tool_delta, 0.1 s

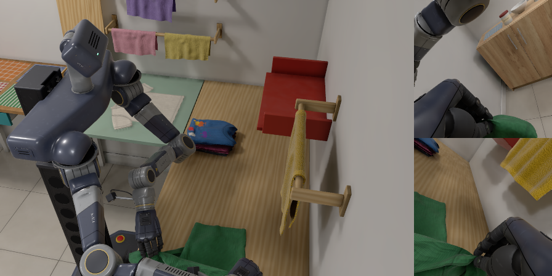R 107 1050 599, 17 96 22, 56 -28 78, 0, tips 16 43 125, 22 55 126, 3 51 125, -13 47 121, -28 49 109. L -194 1051 687, 5 96 -27, -17 27 95, 0, tips 14 -38 125, 21 -50 126, 2 -48 126, -13 -47 121, -27 -49 109. Base. Camera 1982, 0 64 77, 100 0 0

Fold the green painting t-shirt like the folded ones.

R500500498t504535481i497479490m502491495r500500500l500500500 L500499498t505465483i498519491m503509495r500500500l500500500
